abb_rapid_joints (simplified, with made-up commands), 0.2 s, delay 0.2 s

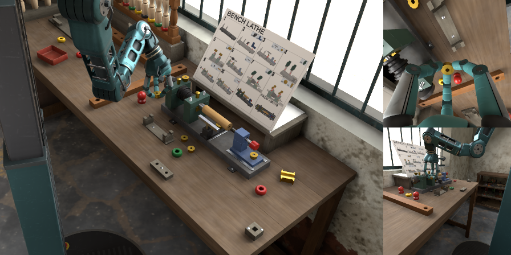R joints -57 14 96 -42 -107 -99, 338 271 128, 0 0 -100, -80 60 0, 20, tips 0 -18 151, 17 10 152, -14 8 152. Torso joints 813. Base. Camera -12 -1047 1093, 27 72 -64, 95 -30 7
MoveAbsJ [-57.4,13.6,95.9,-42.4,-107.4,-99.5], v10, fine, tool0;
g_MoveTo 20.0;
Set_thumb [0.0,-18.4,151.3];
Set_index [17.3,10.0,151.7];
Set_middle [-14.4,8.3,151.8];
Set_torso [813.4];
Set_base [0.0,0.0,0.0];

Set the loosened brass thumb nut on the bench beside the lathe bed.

MoveAbsJ [-61.9,17.4,73.7,-39.2,-99.3,-80.1], v500, fine, tool0;
g_MoveTo 5.2;
Set_thumb [0.0,1.6,140.3];
Set_index [-9.7,-6.0,133.7];
Set_middle [11.6,-5.7,133.8];
Set_base [0.2,0.0,0.0];
